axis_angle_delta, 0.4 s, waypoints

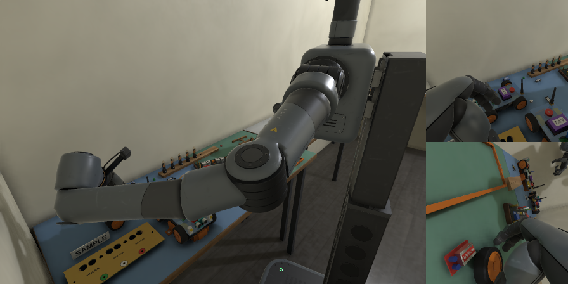R 399 -384 25, 50 -4 -86, 8 100 0, 76, tips 17 0 124, 28 93 125, 6 93 124, -13 40 67. L 501 469 232, -15 -44 -89, -95 31 0, 68, tips 17 -4 124, 27 -89 124, 6 -88 124, -13 -40 66. Base. Camera 5 802 632, 46 -78 -42, -87 -50 -4

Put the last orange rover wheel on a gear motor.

right position: 0.0 -0.1 -0.4; gripper: 7.6; thumb: 0.0 0.0 0.0; index: 0.0 0.0 0.0; middle: 0.0 -0.1 0.0; ring: 0.0 0.0 -0.1
left position: 0.0 0.0 0.0; gripper: 6.9; thumb: 0.0 0.0 0.0; index: 0.0 0.0 0.0; middle: 0.0 0.0 0.0; ring: 0.0 0.0 0.0
base: 0.0 0.0 0.0
